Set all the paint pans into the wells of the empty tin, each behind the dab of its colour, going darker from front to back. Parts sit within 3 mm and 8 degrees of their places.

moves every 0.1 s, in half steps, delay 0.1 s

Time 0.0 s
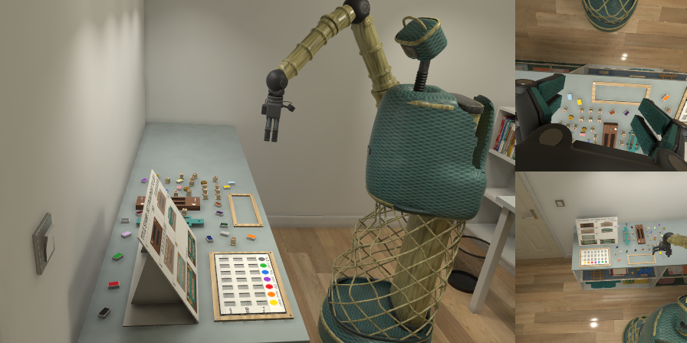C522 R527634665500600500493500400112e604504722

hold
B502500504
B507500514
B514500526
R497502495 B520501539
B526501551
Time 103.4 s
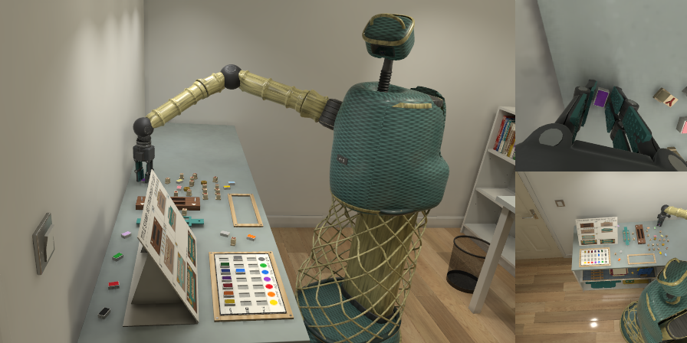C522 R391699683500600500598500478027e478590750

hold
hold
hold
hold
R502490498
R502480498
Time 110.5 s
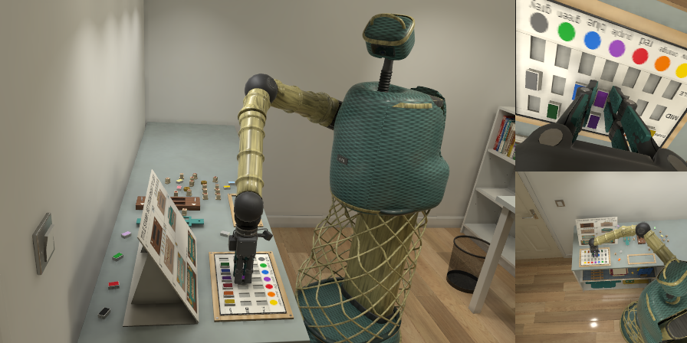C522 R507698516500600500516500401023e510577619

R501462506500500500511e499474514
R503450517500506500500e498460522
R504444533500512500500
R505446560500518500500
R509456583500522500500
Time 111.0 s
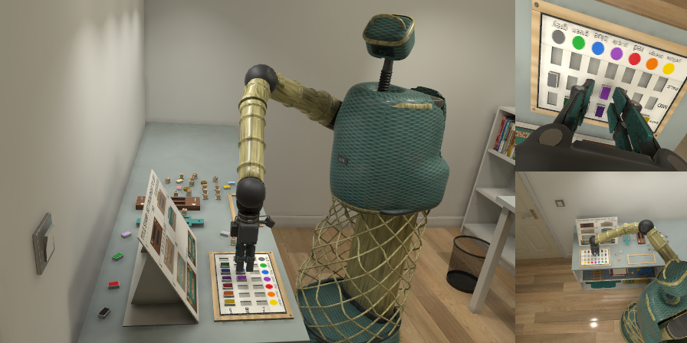C522 R508687520500600500511500401034e510568624

R510470600500524498500e491426568
R512484608500526498500e491432570
R513494612502528498500e498436565
R514498610502526498500e503440560
R513504606502524498500e504446554
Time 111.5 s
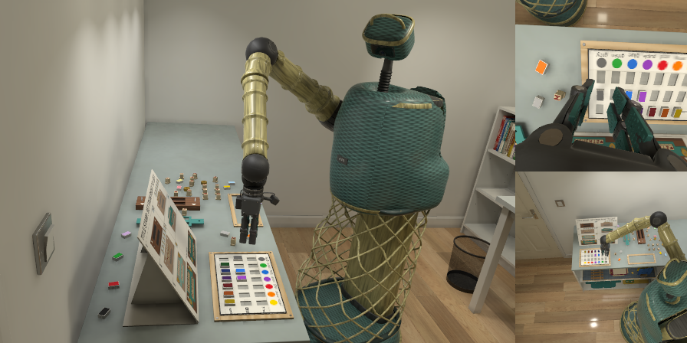C522 R511680550500600499485499401034e509544645

R510508600502524498500e505454548
R508512589502522498500e507464538
R508518577502518500500e509472528
R507524560502514500500
R506528544502512500500
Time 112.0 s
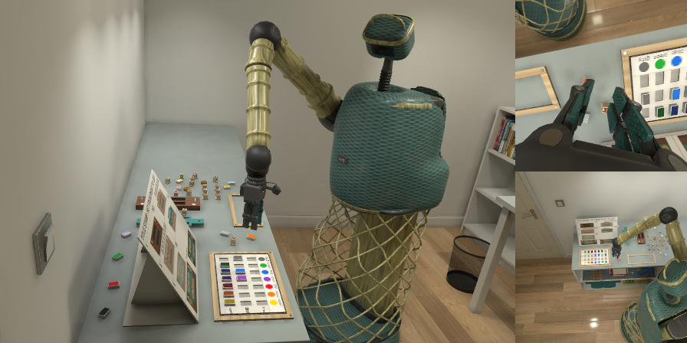C522 R513683573500600499467499406034e511535653

R503530527
R502528511
R501522504
R500514502
R500508500
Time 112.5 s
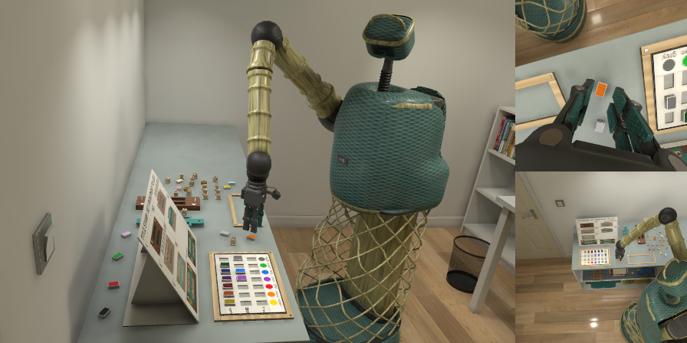C522 R513690579500600500462500407034e512535651

hold
hold
hold
hold
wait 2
R502514498500500500493
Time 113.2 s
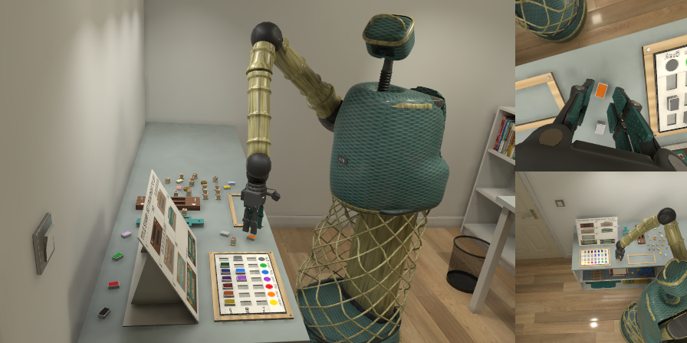C522 R513691579500600500462500407034e512536650

R502528498e490520488
R502534498e488522486
R500530500e495518483
R502520502e501510486
R500510500e501504494
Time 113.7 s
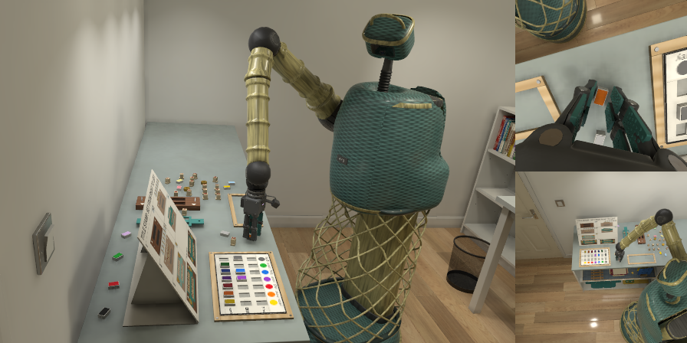C522 R514698579500600500462500407027e510540647

R500504500e500502498
hold
R500500500500500500473
hold
hold
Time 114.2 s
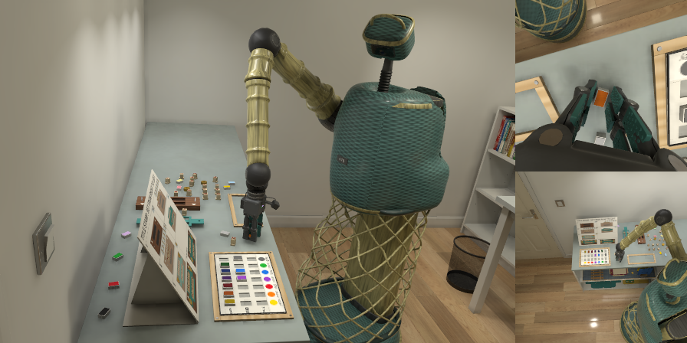C522 R513699579500600500462500407023e510541646

hold
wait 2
R502492500
R502482500
R500470498
R499460494
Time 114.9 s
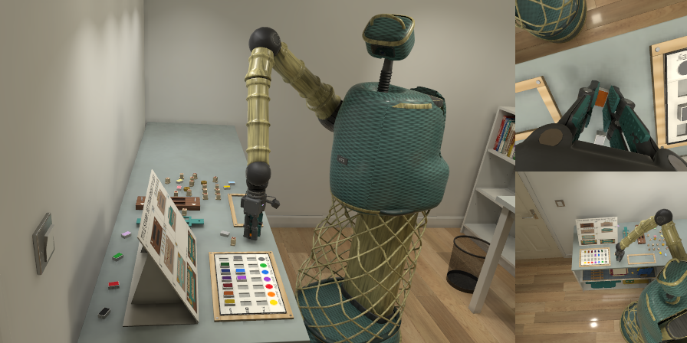C522 R514697579500600500462500407018e511540647

R498448479500496498500
R499442461500490498500
R496448436500484500500e493506503
R495458409500482500500e491522482
R494474391500480500500e491540460
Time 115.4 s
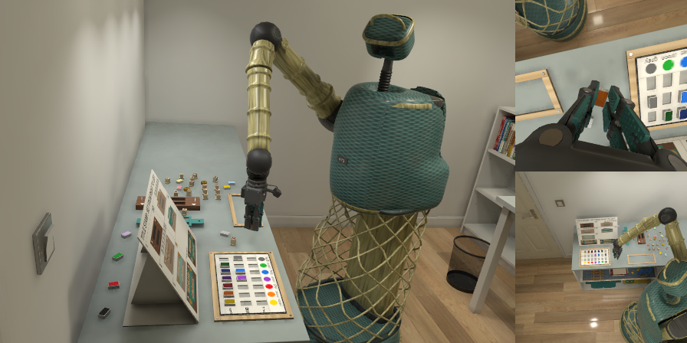C522 R513684571500600500469500405018e511537651

R494488381500478500500e494552444
R493496375498478502500e500560433
R493500373498478502500e505564430
R495502377498478502500e509566429
R494502381498478502500e514570427
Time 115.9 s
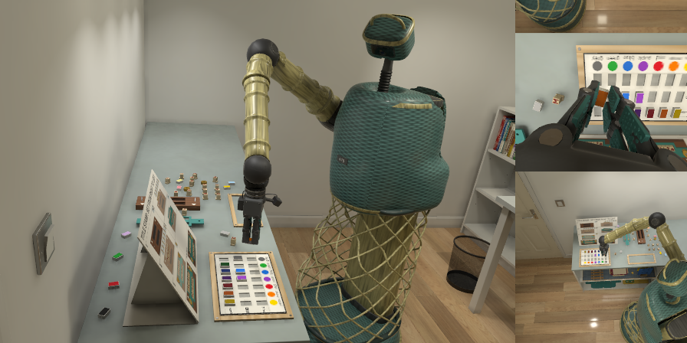C522 R512680538500600501489501401018e510552636

R495506387498480502500e517572430
R494514393498480502500
R493522405498482502500
R496530422498484502500
R497538440498488502500
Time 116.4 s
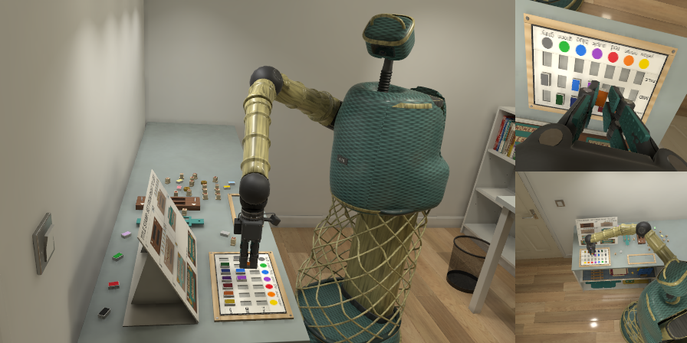C522 R510682508501600501508501400018e515572616

R498544459498490502500
R498542477e506542481
R500534492e500528490
R498524498e499518496
R500518500
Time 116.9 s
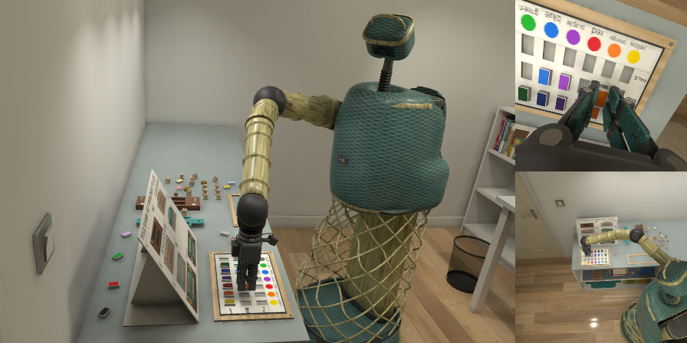C522 R510692498500600500515500401018e519586608

R502512500
hold
R500500502
hold
R500500500
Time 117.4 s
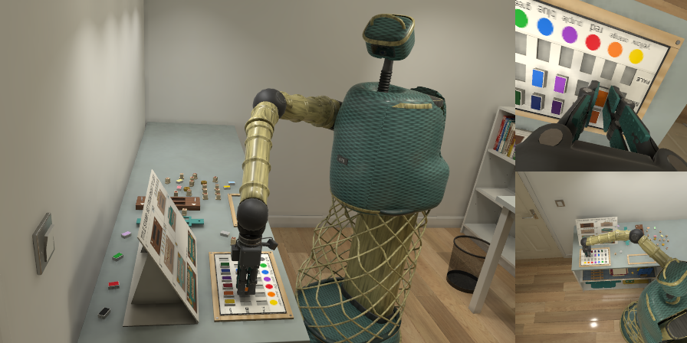C522 R510695498500600500515500401018e518587608

hold
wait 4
R500504500
R500508500
R500510500
R500510500
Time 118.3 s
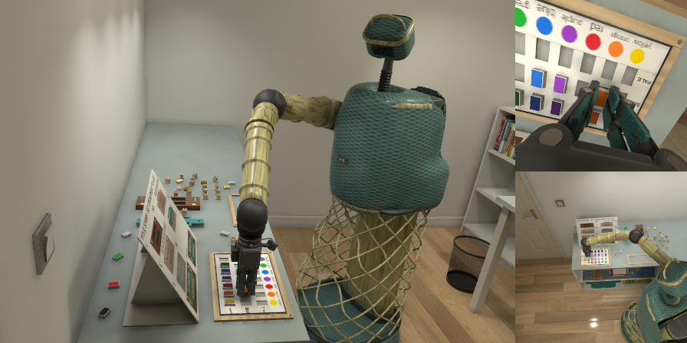C522 R510696498500600500515500401018e519588607

R500508500
R500508500
hold
hold
R502504500500500500510
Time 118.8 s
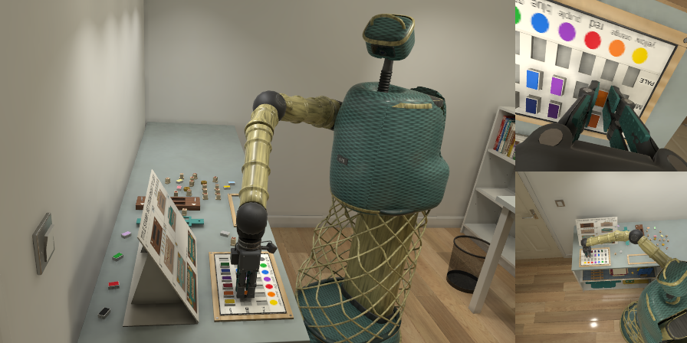C522 R510698498500600500515500401018e519589607

R502504500500500500505
hold
hold
R500498500
hold
hold
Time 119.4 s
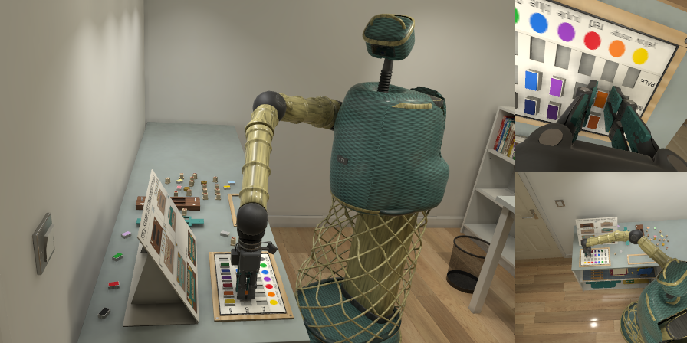C522 R510699498500600500515500401023e519589607

R500492500
R500482500
R500468502
R500458508500500500511
R498450522500498500500e487456524
R495444540e477446536
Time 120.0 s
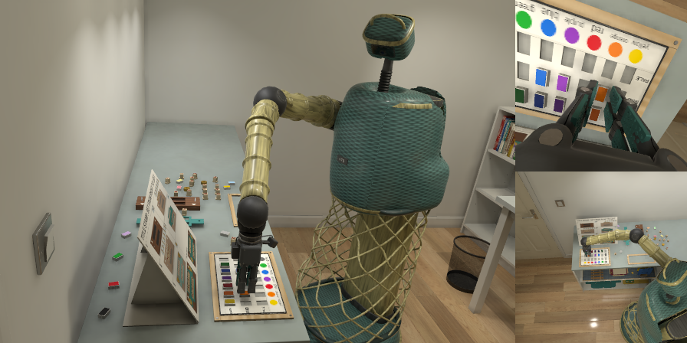C522 R510692499500600500515500401025e519585608

R491448568500498500500e467432557
R487458591500496500500e460424574
R486472609e458426584
R484486619502498498500e457436588
R484496627502496498500e458442592
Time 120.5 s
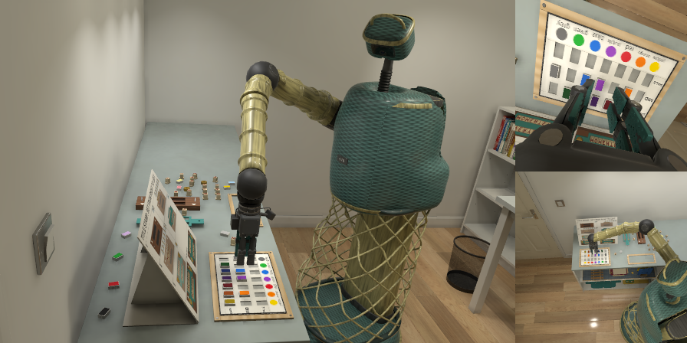C522 R507680519499600499518499402034e510565625

R481500631502496498500e462446595
R483500633502496498500e466452595
R483500631502496498500e470456596
R481500631502496498500e474460597
R481502631502496498500e478464598
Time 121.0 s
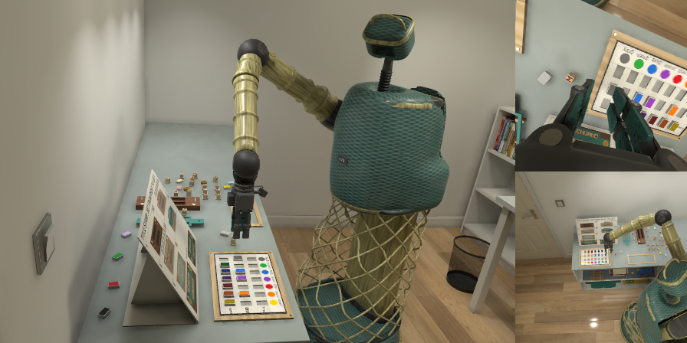C522 R502680557499600499522499402034e499548657

R483502631e481466600
R483500631502496500500e483470601
R481500633502496500500e486472605
R481500631502496498500e491476604
R483502631502496498500e494482607
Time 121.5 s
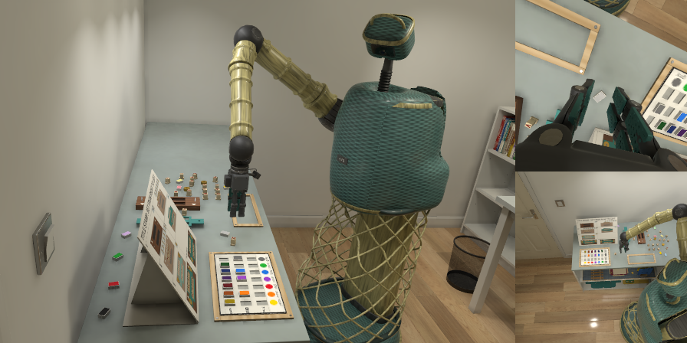C522 R497680590499600499525499403034e495541679

R483502631502496500500e497486611
R481500631502496500500e501488614
R481500631e505490615
R481502631502498498500e510496620
R482502629502496500500e516500621
